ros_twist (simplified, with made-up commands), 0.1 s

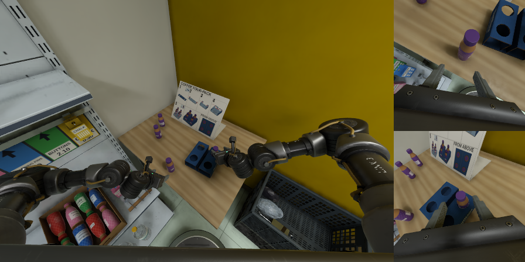R 533 -110 152, 75 25 -62, 31 -95 0, 61. L 428 195 82, 56 -17 -81, -34 -94 -4, 68. Base. Head 1 47. Camera 130 1 730, 68 1 -73, 2 -100 0

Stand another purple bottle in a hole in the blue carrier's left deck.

right_twist: {linear: {x: -0.048, y: 0.069, z: 0.126}, angular: {x: 0.21, y: 0.10, z: 0.34}}
right_gripper: {position: 0.068}
left_twist: {linear: {x: 0.104, y: 0.078, z: 0.102}, angular: {x: 0.09, y: -0.51, z: -0.01}}
left_gripper: {position: 0.068}
cmd_vel: {linear: {x: 0.000, y: 0.000}, angular: {z: 0.00}}
head: {pan: 0.00, tilt: 0.00}
